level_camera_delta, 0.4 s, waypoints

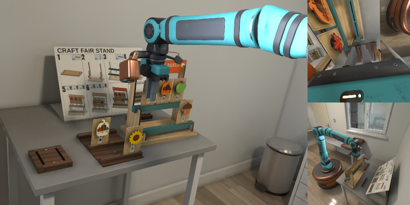R 32 337 1007, -1 100 2, 57 2 -82, 18. Camera 518, 4 33 94, 99 -13 0

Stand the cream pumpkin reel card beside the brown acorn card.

R348532408504500504500
